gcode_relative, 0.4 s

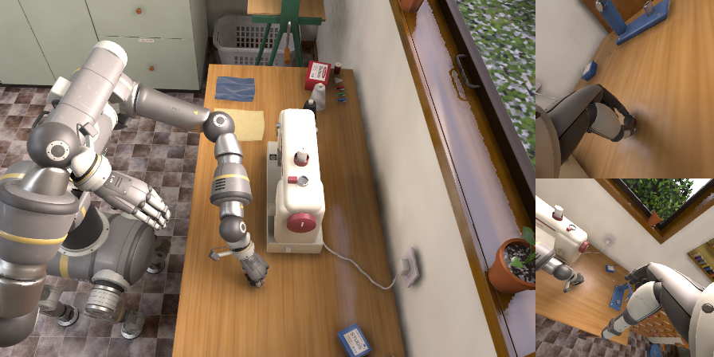R 490 -253 524, 0 0 -100, 100 0 0, 81, tips 13 -10 103, 18 89 104, 3 90 105, -11 90 102, -24 88 86. L 691 -145 16, 0 0 -100, -82 57 0, 7, tips 13 -26 104, 13 -54 105, 5 -37 62, -8 -34 55, -18 -33 50. Camera 767 -627 1206, -7 59 -81, 98 17 4

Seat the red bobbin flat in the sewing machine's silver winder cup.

T2 G91 G1 X0.4 Y1.1 Z15.1 A0.0 B0.0 C0.0 S0.0
T2 M100 (thumb) 0.5 -3.0 -0.1
T2 M100 (index) 0.0 1.6 -0.1
T2 M100 (middle) 0.1 -0.1 -2.5
T2 M100 (ring) 0.1 0.1 -2.3
T2 M100 (little) 0.5 0.0 -1.3
